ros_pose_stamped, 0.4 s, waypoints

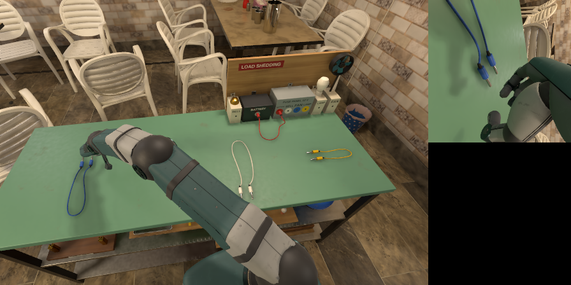R 693 475 58, 56 -17 -81, 20 98 -7, 15, tips 18 26 107, 17 68 107, 7 44 74. Base. Head -15 49. Camera 16 153 769, 64 -17 -75, -26 -97 0
pose: {position: {x: 0.6925, y: 0.4746, z: 0.0585}, orientation: {x: 0.087, y: 0.947, z: -0.064, w: 0.303}}
gripper: {position: 0.0151}
thumb: {thumb_x: 0.0176, thumb_y: 0.0259, thumb_z: 0.1066}
index: {index_x: 0.0171, index_y: 0.0684, index_z: 0.1073}
middle: {middle_x: 0.0065, middle_y: 0.0436, middle_z: 0.0740}
base: {forward: 0.0000, left: 0.0000, turn_left: 0.000}
head: {pan: -0.263, tilt: 0.848}

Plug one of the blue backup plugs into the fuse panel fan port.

pose: {position: {x: 0.6938, y: 0.5326, z: 0.0517}, orientation: {x: 0.004, y: 0.933, z: -0.066, w: 0.353}}
thumb: {thumb_x: 0.0174, thumb_y: 0.0251, thumb_z: 0.1064}
index: {index_x: 0.0168, index_y: 0.0682, index_z: 0.1073}
middle: {middle_x: 0.0058, middle_y: 0.0433, middle_z: 0.0737}
base: {forward: 0.0001, left: 0.0000, turn_left: 0.000}
